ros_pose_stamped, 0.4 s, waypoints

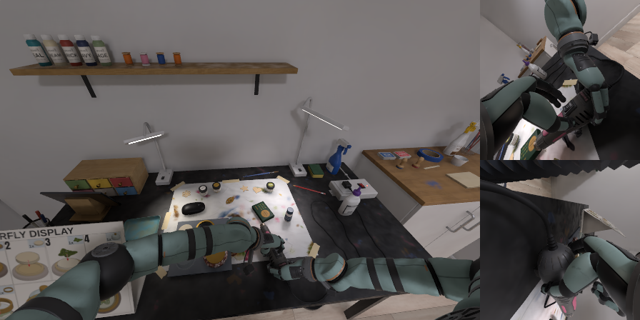R 319 -253 33, 66 1 -76, -2 100 -1, 50, tips 13 8 104, 17 70 105, 4 72 105. L 342 -226 100, 0 -16 -99, -2 99 -16, 30, tips 13 -18 105, 18 -61 105, 4 -60 105. Base. Camera 107 -29 711, 76 -24 -61, -29 -96 1
right_pose: {position: {x: 0.3192, y: -0.2526, z: 0.0327}, orientation: {x: -0.012, y: 0.937, z: 0.000, w: 0.350}}
right_gripper: {position: 0.0504}
right_thumb: {thumb_x: 0.0127, thumb_y: 0.0080, thumb_z: 0.1042}
right_index: {index_x: 0.0170, index_y: 0.0696, index_z: 0.1052}
right_middle: {middle_x: 0.0039, middle_y: 0.0722, middle_z: 0.1051}
left_pose: {position: {x: 0.3423, y: -0.2258, z: 0.0998}, orientation: {x: 0.009, y: -0.997, z: 0.082, w: 0.001}}
left_gripper: {position: 0.0301}
left_thumb: {thumb_x: 0.0128, thumb_y: -0.0179, thumb_z: 0.1047}
left_index: {index_x: 0.0181, index_y: -0.0606, index_z: 0.1054}
left_middle: {middle_x: 0.0035, middle_y: -0.0605, middle_z: 0.1055}
base: {forward: 0.0000, left: 0.0000, turn_left: 0.000}

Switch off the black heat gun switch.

right_pose: {position: {x: 0.3182, y: -0.2526, z: 0.0302}, orientation: {x: -0.012, y: 0.936, z: 0.000, w: 0.351}}
right_gripper: {position: 0.0356}
right_thumb: {thumb_x: 0.0156, thumb_y: 0.0529, thumb_z: 0.0883}
right_index: {index_x: 0.0174, index_y: 0.0384, index_z: 0.0963}
right_middle: {middle_x: 0.0046, middle_y: 0.0523, middle_z: 0.0992}
left_pose: {position: {x: 0.3425, y: -0.2300, z: 0.0932}, orientation: {x: 0.013, y: -0.996, z: 0.084, w: -0.004}}
left_gripper: {position: 0.0298}
left_thumb: {thumb_x: 0.0129, thumb_y: -0.0182, thumb_z: 0.1044}
left_index: {index_x: 0.0176, index_y: -0.0602, index_z: 0.1054}
left_middle: {middle_x: 0.0036, middle_y: -0.0609, middle_z: 0.1052}
base: {forward: 0.0006, left: 0.0000, turn_left: 0.000}
